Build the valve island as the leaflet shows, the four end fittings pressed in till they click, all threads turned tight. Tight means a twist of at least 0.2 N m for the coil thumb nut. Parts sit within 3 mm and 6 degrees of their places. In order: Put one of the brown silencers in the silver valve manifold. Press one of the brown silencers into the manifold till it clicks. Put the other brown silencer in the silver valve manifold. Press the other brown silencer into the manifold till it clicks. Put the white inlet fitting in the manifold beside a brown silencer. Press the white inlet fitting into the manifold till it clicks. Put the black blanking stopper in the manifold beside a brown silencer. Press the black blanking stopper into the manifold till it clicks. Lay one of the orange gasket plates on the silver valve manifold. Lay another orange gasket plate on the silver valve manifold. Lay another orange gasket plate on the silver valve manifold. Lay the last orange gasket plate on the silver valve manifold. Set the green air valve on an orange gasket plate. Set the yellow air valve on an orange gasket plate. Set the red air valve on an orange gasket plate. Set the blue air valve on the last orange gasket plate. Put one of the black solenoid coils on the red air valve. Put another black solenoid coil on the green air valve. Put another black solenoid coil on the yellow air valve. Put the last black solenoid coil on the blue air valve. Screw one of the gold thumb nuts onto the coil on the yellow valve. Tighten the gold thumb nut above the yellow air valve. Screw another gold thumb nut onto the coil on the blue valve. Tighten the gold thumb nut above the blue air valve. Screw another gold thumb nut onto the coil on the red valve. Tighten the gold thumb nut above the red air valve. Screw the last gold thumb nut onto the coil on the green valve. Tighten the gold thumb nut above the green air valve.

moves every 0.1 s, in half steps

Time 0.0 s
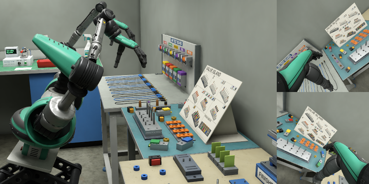C514 R490561611500600500600500507096t515488623i521606624m504606625r487607622l472604602e456555534 L478550715500600500400500492096t515512623i521394624m504394625r487393622l472396602e397561727

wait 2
Li501500500r500511501l500502501
Li502500500m501500500r500542494l502524507
Li502500500m502500500r502563467l506554496
Lr503551448l507561468
Ll504538454
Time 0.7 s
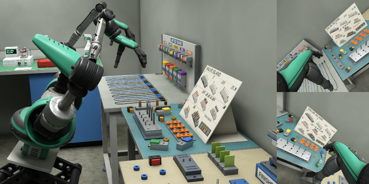C514 R490561611500600500600500508096t515488623i521606624m504606625r487607622l472604602e456555535 L478550715500600500400500492096t515512623i523394624m506394625r489456591l477450598e397561727

Ll502511463
Ll500500484
Lr500500495l501500494
hold
Ri501500500r500489501l500498501
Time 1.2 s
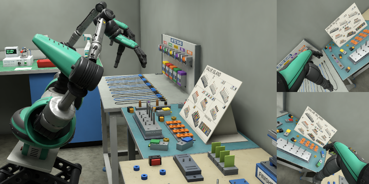C514 R490561611500600500600500508096t515488623i521606624m504606625r487607622l472604602e456555534 L478550715500600500400500492096t515512623i523394624m506394625r490460568l479461560e397561727

Ri502500500m501500500r500458494l502476507
Ri502500500m502500500r502437467l506446496
Rm502500500r503449447l507439468
Rr502476456l505461455
Rr501496479l501489465
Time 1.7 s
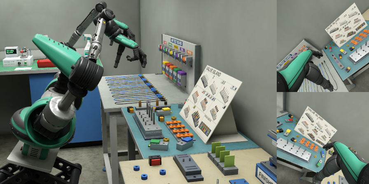C514 R490561611500600500600500507096t515488623i523606624m506606625r490540581l478542587e456555534 L478550715500600500400500492096t515512623i523394624m506394625r490460567l479461559e397561727

Rl500501483
Rr500500498
Rr500501496l501500497 L498498500
L498494500
R500502500r500500498e499494496 L498488500e498490502
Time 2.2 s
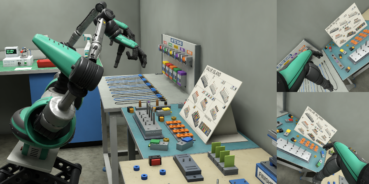C514 R490561611500600500600500508096t515488623i523606624m506606625r490540568l479539560e456555534 L478550715500600500400500492096t515512623i523394624m506394625r490460567l479461559e397561727

Rr500500499e497488493 L498484500e496484501
Re496482491 L496480499e491478502
Re496484489 L496480499e492476500
Re494480489 L498474500e490470500
R502502500e494476489 L500470500500500498500e490466500
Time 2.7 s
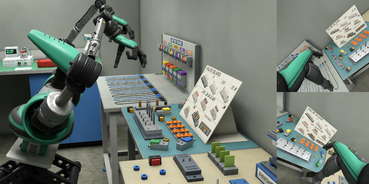C514 R490562611500600500600500508096t515488623i523606624m506606625r490540566l479539560e455551532 L477544715500600500400500492096t515512623i523394624m506394625r490460567l479461559e396555727

Re493474486 L498466500e490460500
Re493470486 L498464500e490456500
Re493468486 L498462500e490452500
Re491466486 L500460500e488448497
Re490466488 L500458500e488448497
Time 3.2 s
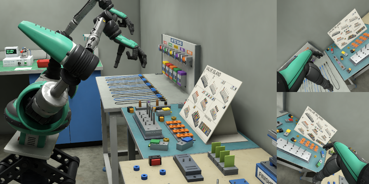C514 R490562611500600500600500508096t515488623i523606624m506606625r490540566l479539560e453543529 L477535715500600500400500492096t515512623i523394624m506394625r490460567l479461559e393544726

Re490464488 L500456500e491446496
Re492464490 L500454500e493446496
Re492466490 L500452500e493444494
Re492466490 L500452500e493444494
Re491464492 L502452498e493444494
